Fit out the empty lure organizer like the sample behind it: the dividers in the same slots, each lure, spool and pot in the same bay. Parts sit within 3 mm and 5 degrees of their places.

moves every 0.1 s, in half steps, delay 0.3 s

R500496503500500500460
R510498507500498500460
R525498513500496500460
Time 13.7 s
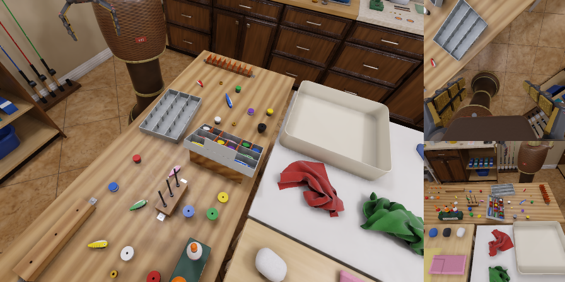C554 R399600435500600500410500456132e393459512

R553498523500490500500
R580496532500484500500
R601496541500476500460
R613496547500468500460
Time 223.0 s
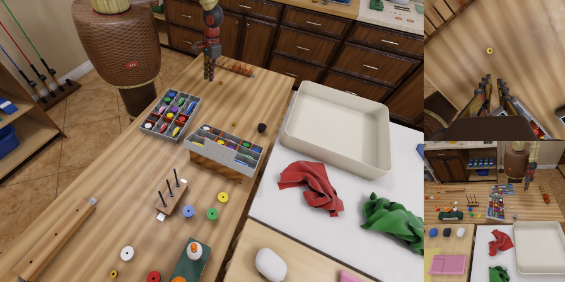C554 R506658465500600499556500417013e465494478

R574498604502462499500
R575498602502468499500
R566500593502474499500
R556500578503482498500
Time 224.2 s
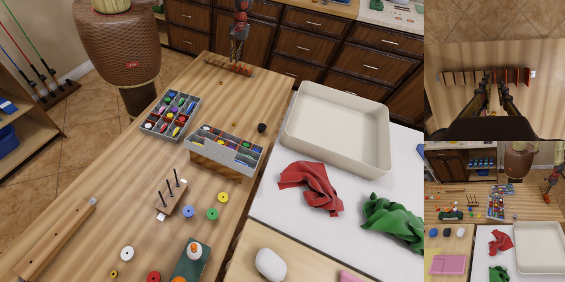C554 R539660509500600500590500457013e479504506

R496502501
R496510501
R497516500
R498520501
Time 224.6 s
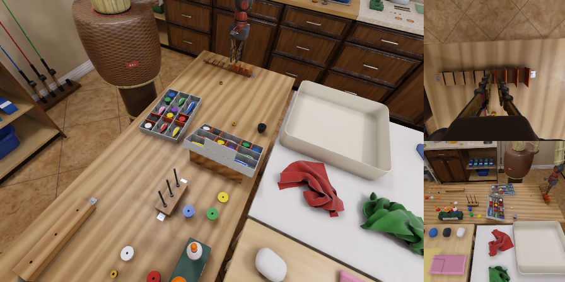C554 R539660509500600500590500457013e480504506

R498516501
R496512501
R496506501
hold
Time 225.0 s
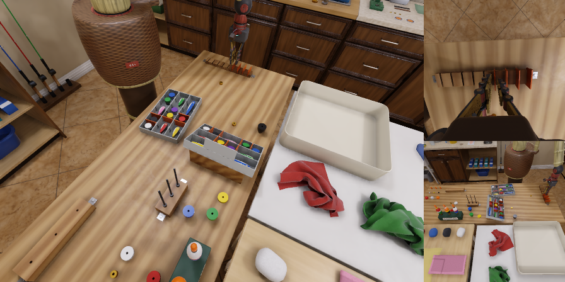C554 R539663508500600500590500457013e481507506

hold
R497496500500500500487
hold
hold
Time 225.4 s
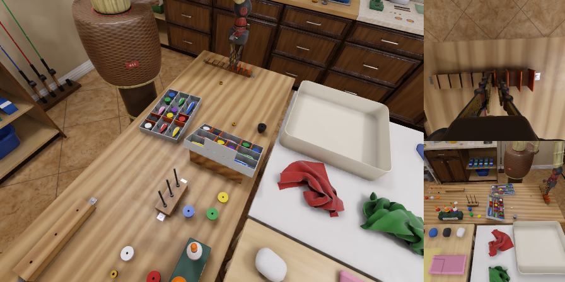C554 R539666509500600500590500457013e482508506

hold
hold
hold
hold
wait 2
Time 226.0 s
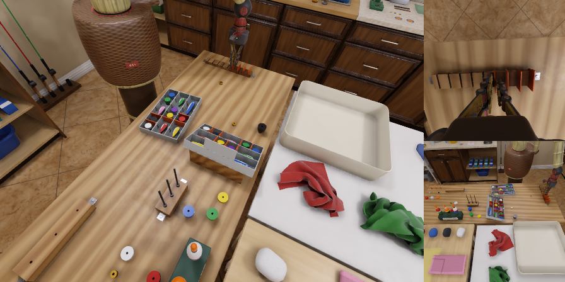C554 R539666508500600500590500457004e482508506

hold
hold
hold
hold
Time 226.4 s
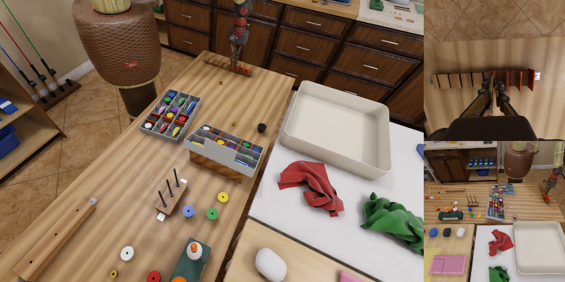C554 R539666508500600500590500457002e482508506

hold
R497480502
R496462501
R490446493500502500500
R479442479500508500500
R462450453500516500500
R444462430500522500500
R428478412500530500500
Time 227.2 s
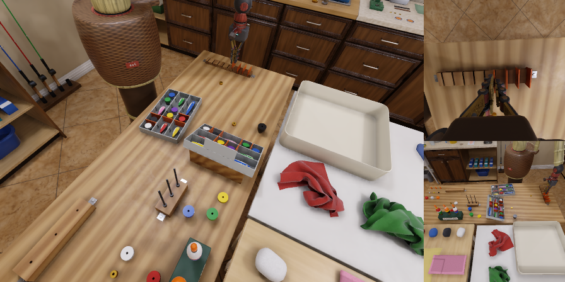C554 R538660508500600500590500456002e479504506

R425486404500538500500
R420496405498542501500
R424496407498544501500
R423498408498548501500
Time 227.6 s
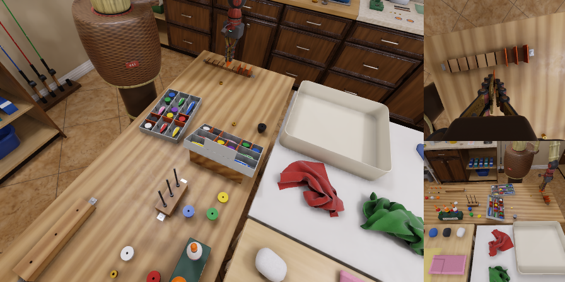C554 R529652495501600500583500443002e472494498

R424496407498550501500
R423498408498552501500
R426496408498552501500
R424498410498552501500
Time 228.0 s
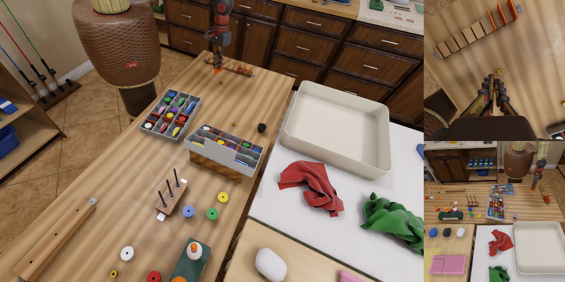C554 R515652478501600501565500424002e465490486

R426496408498552501500
R423498408498550501500
R425496404498548501500
R422498404498546501500
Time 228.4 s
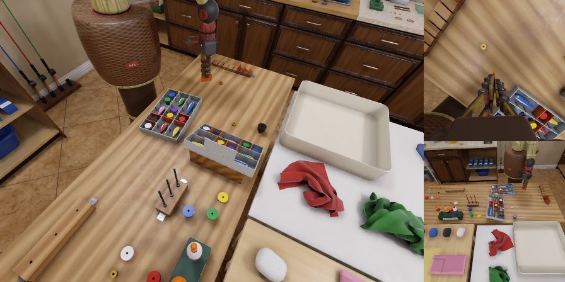C554 R500652459501600501533500406002e458488473

R422498404498544501500
R421500402498540501500
R422500404497536502500
R429506413497528502500
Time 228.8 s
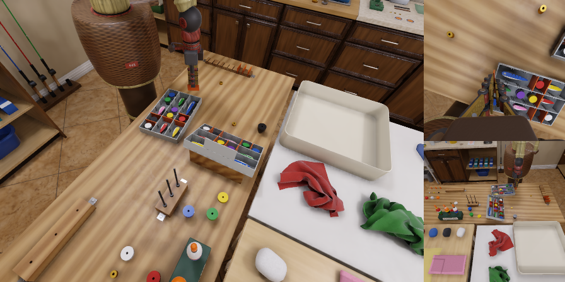C554 R483652438501600501495501400002e449487461

R442512426498518501500
R460518450498510501500
R477520470
R490514490
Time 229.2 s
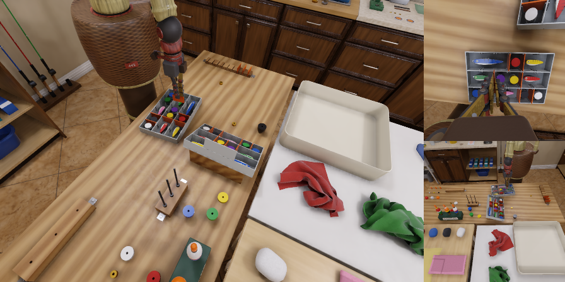C554 R470653421501600501472501404002e439488449

hold
hold
hold
hold
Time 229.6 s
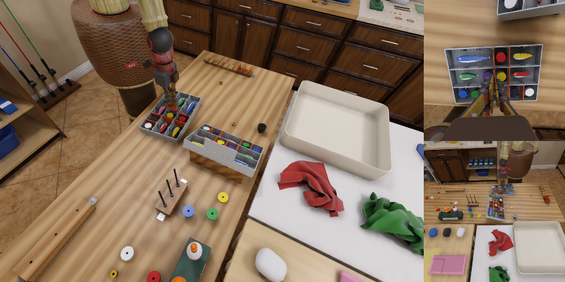C554 R463657411500600500466500406002e437491443

R497498500
R497500500
R498504501
R498504501
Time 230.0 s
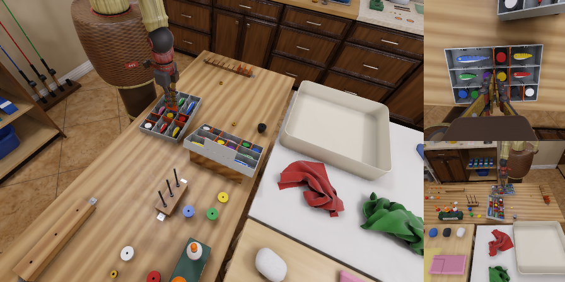C554 R463657411500600500466500406002e437491443

R498504501
R498504501
R497508502
R498508501
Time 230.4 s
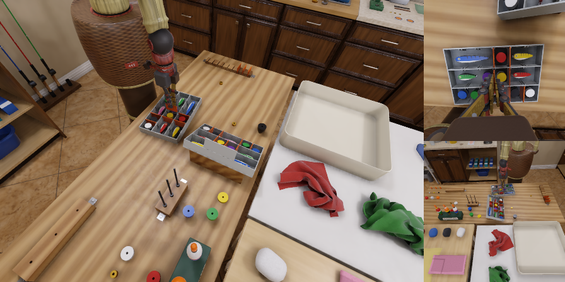C554 R463658411500600500466500406002e438492442

R498508501
R498506501
R497508502
R496506501
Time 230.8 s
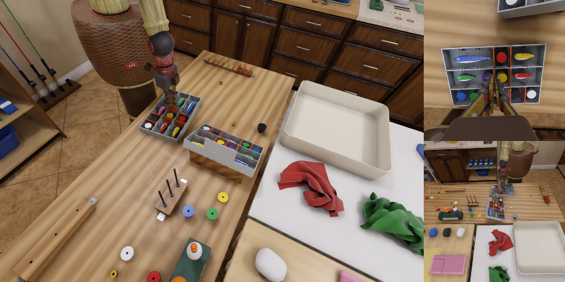C554 R463660411500600500466500406002e438494442

R496508501
R498506501
R498508501
R498506501
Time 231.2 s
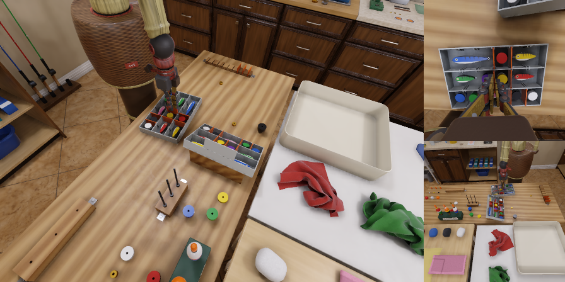C554 R463662411500600500466500406002e439495441

R496508501
R496508501
R496506501500500500510
R498500501500500500507
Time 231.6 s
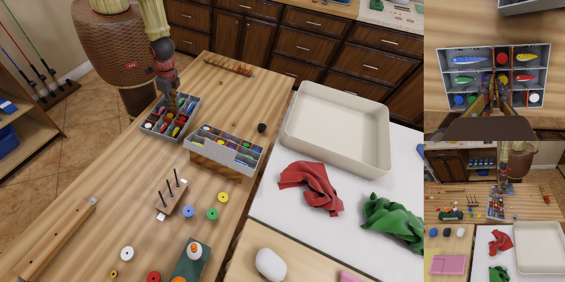C554 R463664411500600500466500406002e440497440

hold
hold
hold
hold
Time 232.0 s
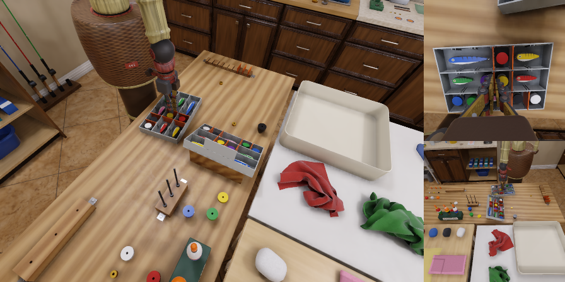C554 R463666411500600500466500406002e440499439

hold
hold
hold
R497482502
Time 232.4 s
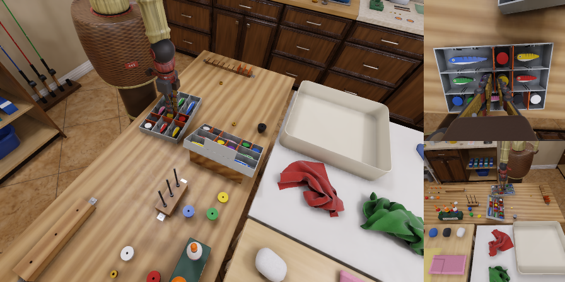C554 R463666411500600500466500406013e440498439

R501468504
R515462519500494500500
R531466541500488500500
R554474565500480500500
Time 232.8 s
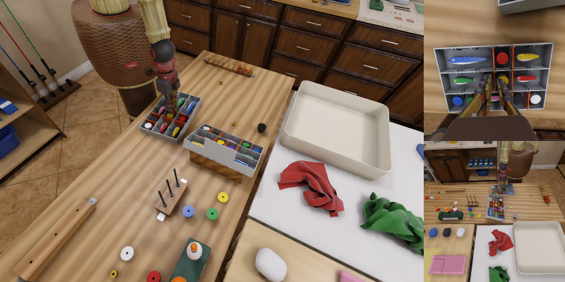C554 R463665411500600500466500406013e440498440

R570484580500474500500
R578492589500466500500
R579496591502462499500
R575496589502458499500
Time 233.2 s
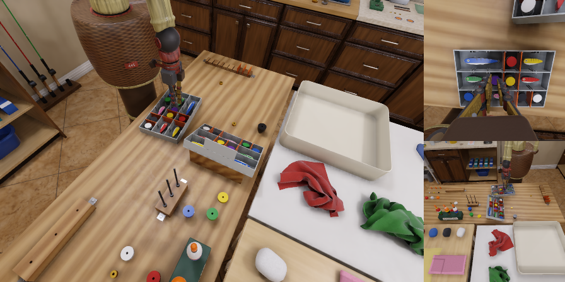C554 R469659419500600500473500404013e443492447

R574498587502454499500
R574498587502452499500
R575498586502450499500
R575496586502450499500
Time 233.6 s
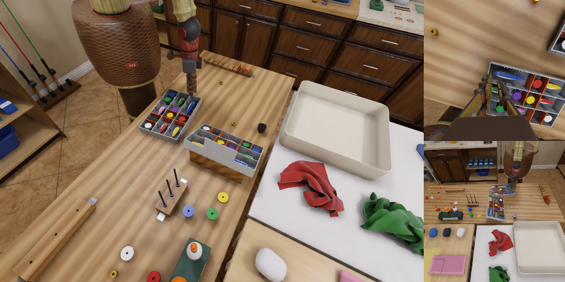C554 R483658434499600499495499400013e453492459

R574496587502448499500
R572496586503448498500
R574498584503450498500
R575498586502452499500
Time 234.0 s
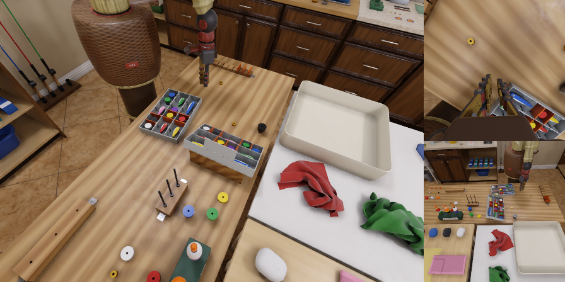C554 R501658454499600499532499405013e462493471

R575498589502452499500
R578496589502454499500
R578496589502458499500
R578498589502462499500
